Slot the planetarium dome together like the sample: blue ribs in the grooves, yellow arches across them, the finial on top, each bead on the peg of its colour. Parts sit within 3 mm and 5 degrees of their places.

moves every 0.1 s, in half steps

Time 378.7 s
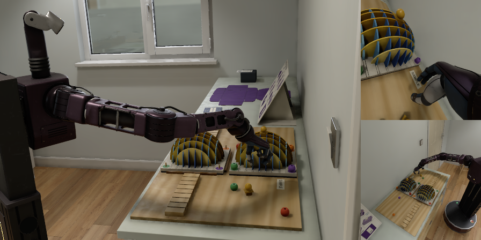C518 R555651580501600500596499530031t513518604i518561605m504561605r492532549l482532546e478600537

R462488456
R474534474
R487546492
R496534498
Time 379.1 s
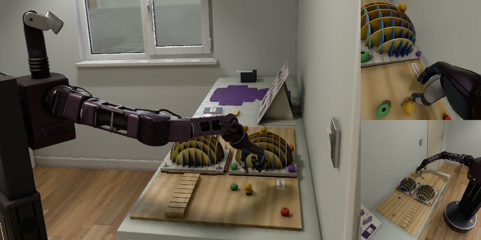C518 R551657575500600500596500530031t513518604i518561605m504561605r492532549l482532546e475600529

R497516499
hold
hold
R498498501
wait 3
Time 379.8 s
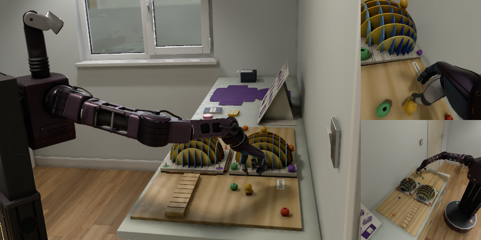C518 R551658575500600500596500530031t513518604i518561605m504561605r492532549l482532546e475600529

R487504487
R476510475
R474520467
R476530470
